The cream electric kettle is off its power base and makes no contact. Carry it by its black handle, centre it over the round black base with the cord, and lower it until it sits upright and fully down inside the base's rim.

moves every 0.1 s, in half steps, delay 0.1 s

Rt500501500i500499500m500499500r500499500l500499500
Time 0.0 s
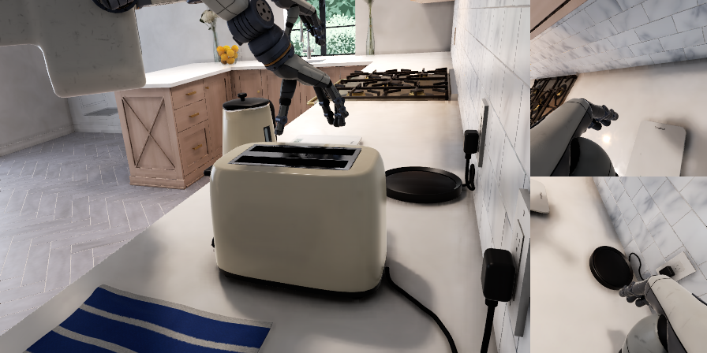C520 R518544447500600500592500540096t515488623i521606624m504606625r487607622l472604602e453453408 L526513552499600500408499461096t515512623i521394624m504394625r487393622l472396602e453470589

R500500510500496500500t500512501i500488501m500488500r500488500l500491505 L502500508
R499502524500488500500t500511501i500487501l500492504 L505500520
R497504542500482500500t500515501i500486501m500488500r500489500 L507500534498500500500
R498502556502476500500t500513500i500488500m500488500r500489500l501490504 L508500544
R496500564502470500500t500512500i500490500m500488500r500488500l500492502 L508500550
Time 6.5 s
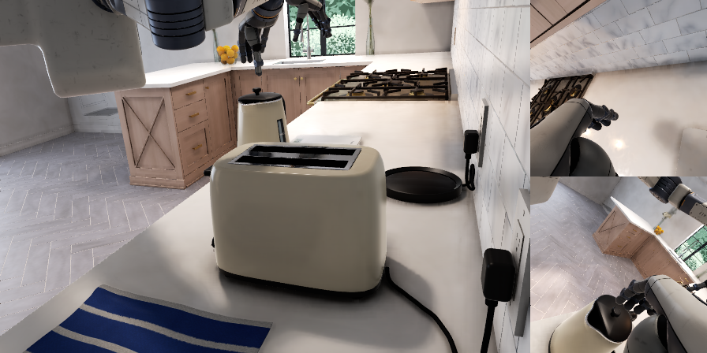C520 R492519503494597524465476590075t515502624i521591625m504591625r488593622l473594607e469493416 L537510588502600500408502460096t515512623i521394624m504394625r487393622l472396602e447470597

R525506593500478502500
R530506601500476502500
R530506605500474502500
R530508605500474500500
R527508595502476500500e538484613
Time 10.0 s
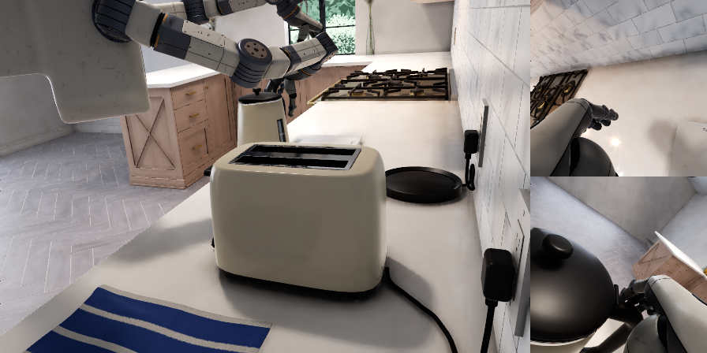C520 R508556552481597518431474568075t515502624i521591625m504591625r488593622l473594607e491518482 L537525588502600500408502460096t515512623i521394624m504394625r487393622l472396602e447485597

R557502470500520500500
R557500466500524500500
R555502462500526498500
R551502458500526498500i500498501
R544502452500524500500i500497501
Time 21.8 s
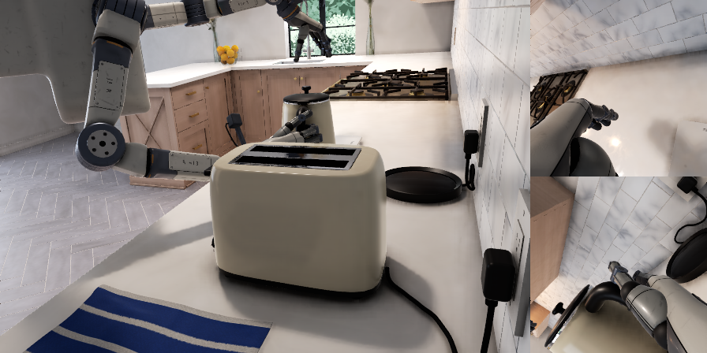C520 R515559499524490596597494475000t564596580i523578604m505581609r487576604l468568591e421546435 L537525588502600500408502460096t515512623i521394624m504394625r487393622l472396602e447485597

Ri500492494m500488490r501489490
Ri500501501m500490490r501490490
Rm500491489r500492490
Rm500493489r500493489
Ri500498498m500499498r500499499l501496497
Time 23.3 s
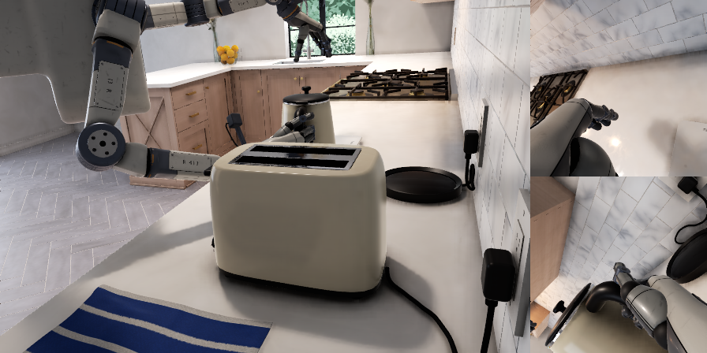C520 R515559499525490596597494475000t558599578i522559591m505553584r488550579l470558583e421546435 L537525588502600500408502460096t515512623i521394624m504394625r487393622l472396602e447485597

Ri500497496m500498496r500499497l500498499e508494488
Ri500497496m500498496r500499497l500498499e515488475
Rm500499496r500499497e519484471
R498500498502500500500i500497496m500499496r500499497l500498499e521484473
Rm500499496r500499497e523482473
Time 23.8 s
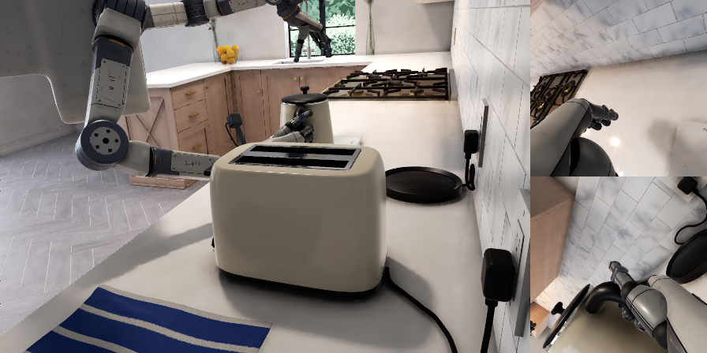C520 R515559499525490596597494475000t564596579i522555587m505550580r488549577l470556582e424544431 L537526588502600500408502460096t515512623i521394624m504394625r487393622l472396602e447485597

Ri500497496m500499496r500499497l500498499e525482473
Ri500498496m500499496r500499497l500499499e527480475
Ri500498496m500499496r500499497l501499499e529480475
Ri500498496m500499496r500499497l501499499e533478475
Ri500498496m500499496r500499497l500499499e535476477
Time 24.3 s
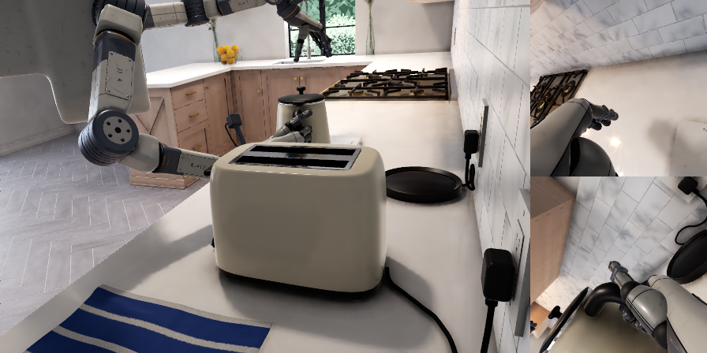C520 R515559499525490596597493475000t564596579i522552585m505547576r488547575l470555581e431539424 L537525588502600500408502460096t515512623i521394624m504394625r487393622l472396602e447485597

R500500498i500498496m500499496r500499497e537474479
Ri500498496m500499496r500499497l500499499e541474481
R502500498500504502500i500498496m500499496r500499497l500499499e532482487
R506500500502512502500i500498496m500500496r500499497e502502502
R508500502502522502500i500498496m500500496r500499497l500499498
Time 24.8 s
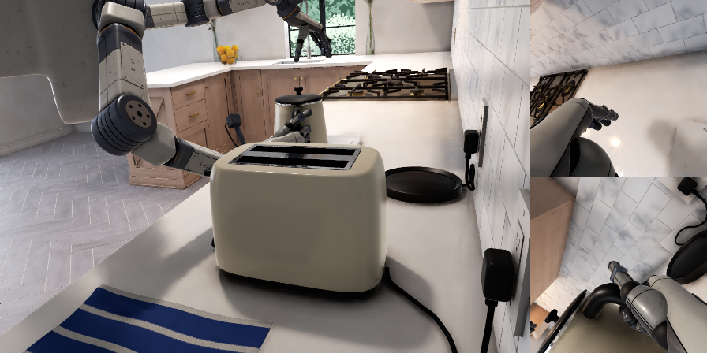C520 R515559499526490596596494473000t565595579i522549582m505545573r488545573l470554580e441533419 L537526588502600500408502460096t515512623i521394624m504394625r487393622l472396602e447486597

R512500502502532502500i500498496m500500496r500500497
R516500501504536502500i500498496m500500496r500500497
R518500501504538502500i500499496m500500496r500500497l500499498
R518500499504538502500i500499496m500500496r500500497
R518500499504538502500i500499496m500500496r500500497
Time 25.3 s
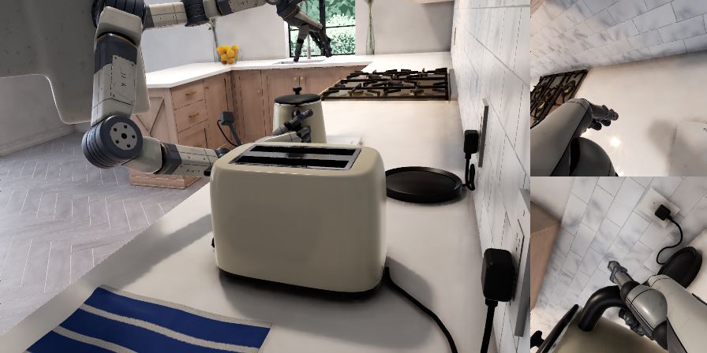C520 R519558498552487584585495447000t566595579i522544578m505542568r488543569l470553578e429544430 L537525588502600500408502460096t515512623i521394624m504394625r487393622l472396602e447485597

R520500497504538502500i500499496m500500496r500500497l500499498
R520500495504540502500i500499496m500501496r500500497e481530573
R518498493504538500500i500499496m500501496r500500497e496522562
R518496493504536500500i500500496m500501496r500500497l501499498e508518552
R516488493504532500500i500500496m500501496r500500497e513514538
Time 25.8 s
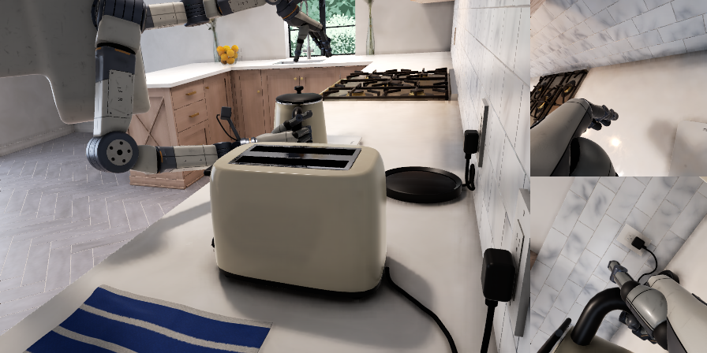C520 R525558496578485561561497421000t565596579i522540572m505540563r488540565l470552575e422552448 L537525588502600500408502460096t515512623i521394624m504394625r487393622l472396602e447485597

R510474496i500500496r500500497e514504510
R504460498i500500496m500501496r500500497l500499499e510498492
R502452498502502498500i501500495l500499498e502498492
R500454500r500500497
R500462502i501500495m500501496
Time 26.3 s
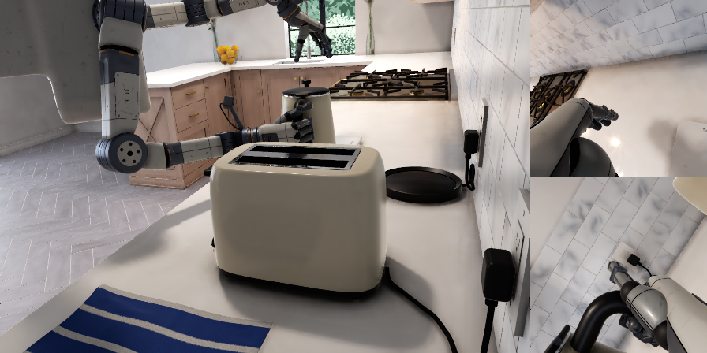C520 R527551494586484549549497413000t565595580i521537570m505538560r488539563l471552573e425554451 L537526588502600500408502460096t515512623i521394624m504394625r487393622l472396602e447485597

R500474502i500501495r500501497l500499498
R500486500m500502496
Ri500501495r500501497
Rm500502496r500501497
Ri501501495l500499498
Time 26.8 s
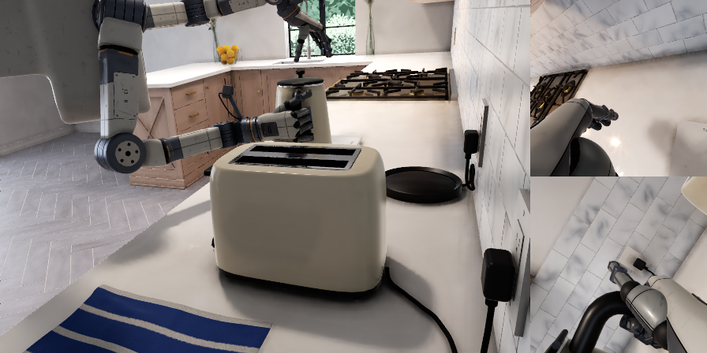C520 R527546495586484549549497413000t565595579i521536567m505537558r488538561l470551571e424554451 L537525588502600500408502460096t515512623i521394624m504394625r487393622l472396602e447485597

R504498496506500502500r500501497
R518496485506502502500
R533496475506506502500i500501495r500501497
R547496464506510504500
R559496456506512504500r500501497
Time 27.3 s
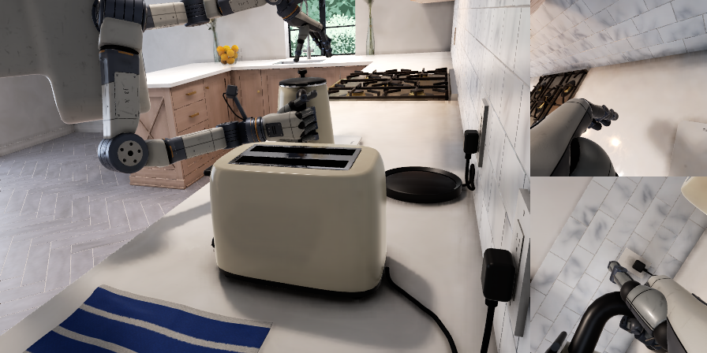C520 R531546491587483547547498412000t565595579i522535566m505537557r488537559l470550570e426554451 L537525588502600500408502460096t515512623i521394624m504394625r487393622l472396602e447485597

R566494450504512502500
R572494443504514502500i501501495
R574496441504514502500r500501497
R574496443506514502500e560492502
R572498445506514502500e562490502
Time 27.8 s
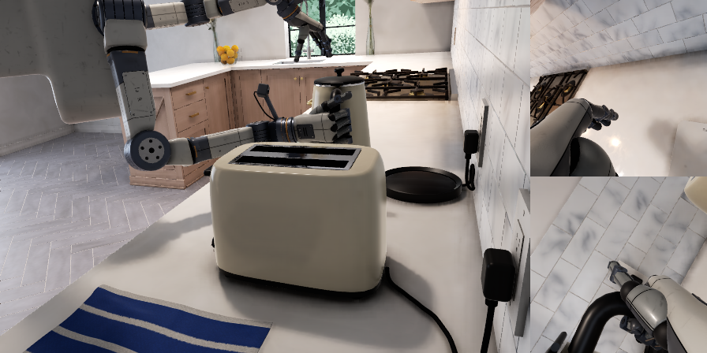C520 R550545477592483536537499407000t565595579i522535566m505537557r488537559l470550570e439554453 L537526588502600500408502460096t515512623i521394624m504394625r487393622l472396602e447485597

R574498443504514502500e562488508
R574502441504514504500r500501497
R570502446506514504500
R564504450506512502500
R557504456504510502500
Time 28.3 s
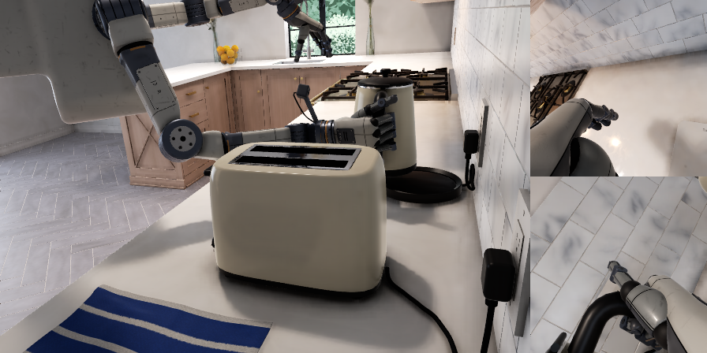C520 R570546461595483524525500403000t565595579i522535566m505537557r488537559l470550570e456550454 L537526588502600500408502460096t515512623i521394624m504394625r487393622l472396602e447485597

R549504464504510502500
R541504473504508502500
R531502477506506502500
R519500483506504502500
hold
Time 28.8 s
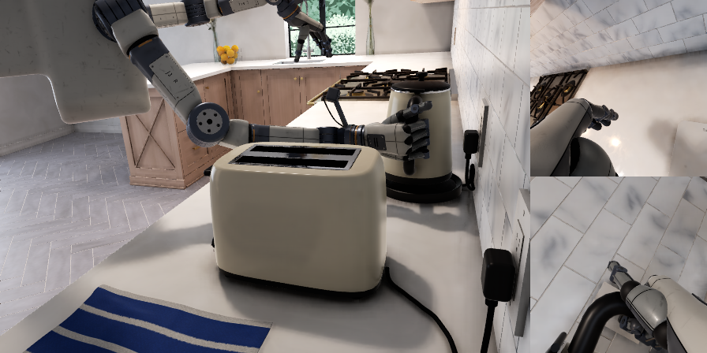C520 R583548451597483517517500402000t565595579i522535566m505537557r488537559l470550570e469544457 L537526588502600500408502460096t515512623i521394624m504394625r487393622l472396602e447485597

hold
R500496502
hold
R500500500
R500504498504500500500
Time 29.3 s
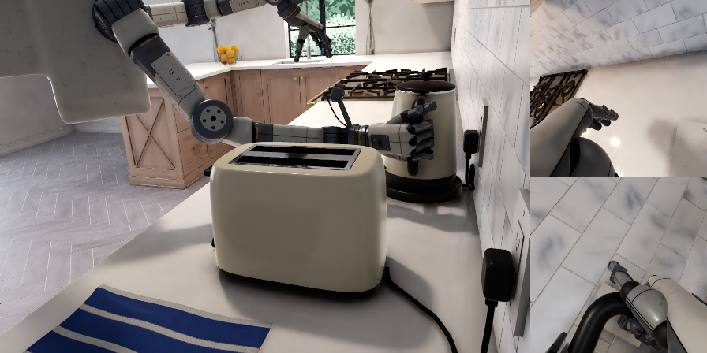C520 R584548450597483516517501401000t565595579i522535566m505537557r488537559l470550570e470543457 L537526588502600500408502460096t515512623i521394624m504394625r487393622l472396602e447485597

R502510498
R502512498
R500514500
R500510502
R500508502
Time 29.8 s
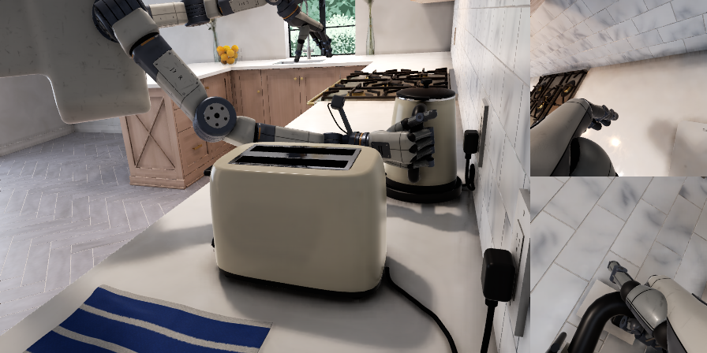C520 R584552450597483516517500401000t565595579i522535566m505537557r488537559l470550570e472542458 L537526588502600500408502460096t515512623i521394624m504394625r487393622l472396602e447485597

R500504500504500500500
R500504500
Rl500499498
hold
hold
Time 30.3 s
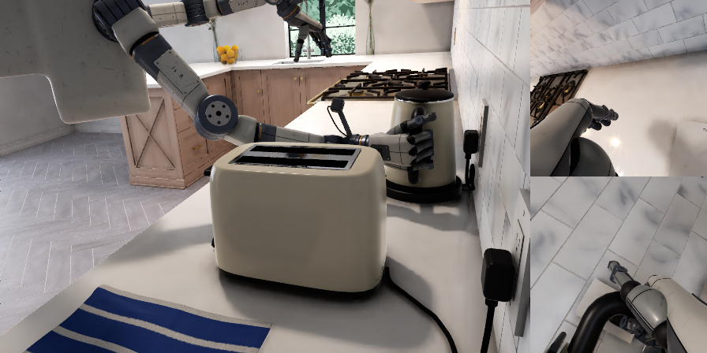C520 R584553450597482516517500401000t565595579i522535566m505537556r488537559l471549570e473541459 L537525588502600500408502460096t515512623i521394624m504394625r487393622l472396602e447485597

R498506500500500500500i500501498m500501499r500501500l500501500
Ri500508515m500503520r500504517l500503507
Ri500528534m500521543r500523539l499511516
R500506498i501540536m500543550r499540543l498514517
R498504498i502540522m500545536r498539530l497519515
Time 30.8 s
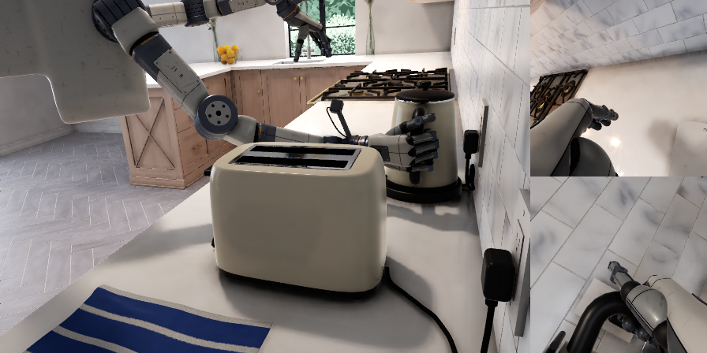C520 R584553450597482516517500401000t565595580i522548590m505544586r488545586l470554581e473541459 L537526588502600500408502460096t515512623i521394624m504394625r487393622l472396602e447485597

Ri501523509m500533515r499522510l498512507
R498500500i501511502m500514503r499509502
R498502498i500503501l500501500
R496502486r500502501
R493502476
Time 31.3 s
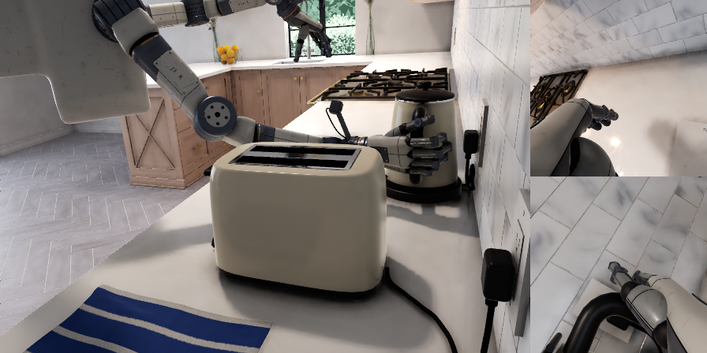C520 R583554449597482516517501401000t564596580i523580605m505584611r487578605l468569592e472542458 L537526588502600500408502460096t515512623i521394624m504394625r487393622l472396602e447485597

R481504473
R465506473
R441508482
R426506495
R422496515e423526473
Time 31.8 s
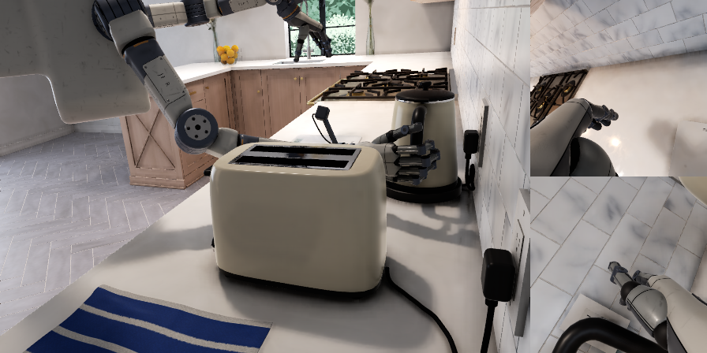C520 R573555444597482516517500401000t564596580i523580605m505585611r487578606l468569592e463546452 L537525588502600500408502460096t515512623i521394624m504394625r487393622l472396602e447485597

R427482535
R432474544
R437472544
R451476536
R467484525
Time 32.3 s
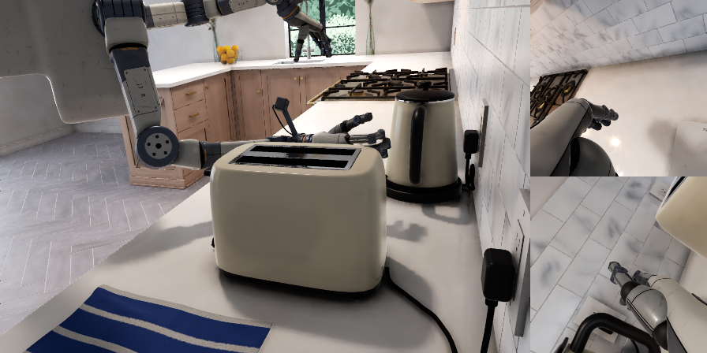C520 R554550453597483516517501401000t564596580i523580605m505585611r487578606l468569592e443552449 L537525588502600500408502460096t515512623i521394624m504394625r487393622l472396602e447485597

R484494515500500498500
R496498504
hold
hold
hold
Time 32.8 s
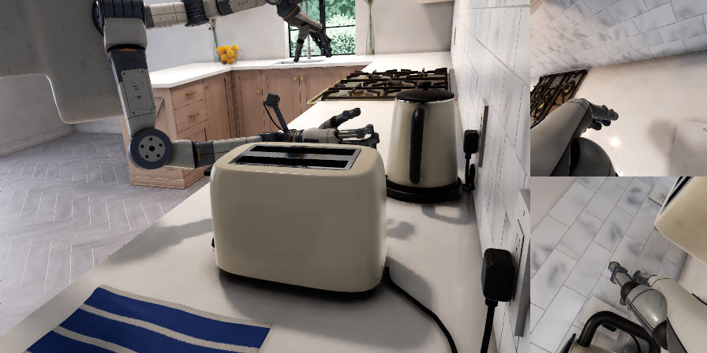C520 R551549455597482516516500401000t564596580i523580605m505585611r487578606l468569592e439553450 L537525588502600500408502460096t515512623i521394624m504394625r487393622l472396602e447485597

hold
hold
hold
hold
hold
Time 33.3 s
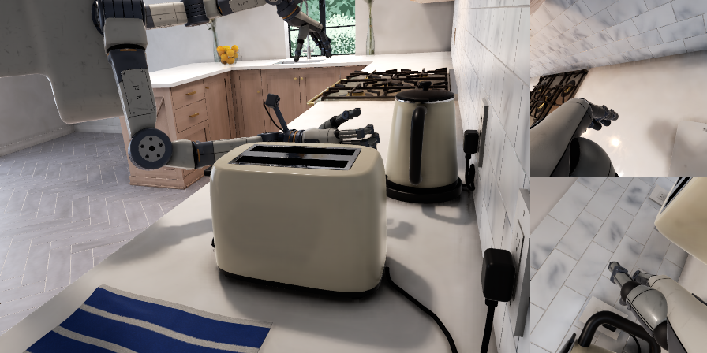C520 R551549455597482516516500401000t564596580i523580605m505585611r487578606l468569592e440553450 L537525588502600500408502460096t515512623i521394624m504394625r487393622l472396602e447485597

done
